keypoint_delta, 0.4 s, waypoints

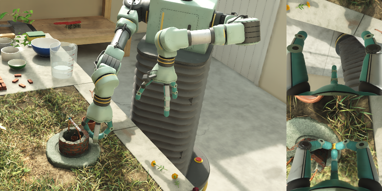R -74 872 1296, -7 100 -4, 86 4 -50, 11, tips 0 -15 132, 11 6 131, -12 7 132. L 143 731 1369, 0 100 0, -96 0 26, 142, tips 0 82 147, 71 -41 147, -71 -41 147. Camera 904, 5 46 89, 99 -11 0

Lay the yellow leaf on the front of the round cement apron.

R499504500504501498496501503t500501499i500500500m501498499 L500500500
